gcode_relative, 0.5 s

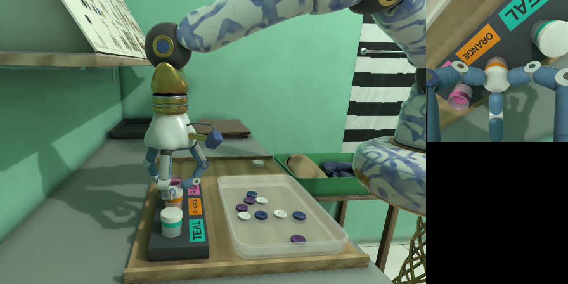R 641 151 865, 0 0 -100, 89 45 0, 28, tips 0 -23 132, 19 10 132, -18 9 132. Base. Camera 569 592 1092, 0 -96 -28, -100 0 2

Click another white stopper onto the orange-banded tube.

G91 G1 X0.6 Y0.1 Z-14.9 A0.0 B0.0 C0.0 S13.2
M100 (thumb) 0.0 3.9 -2.6
M100 (index) -4.8 -1.7 -5.3
M100 (middle) 5.6 -1.7 -6.6
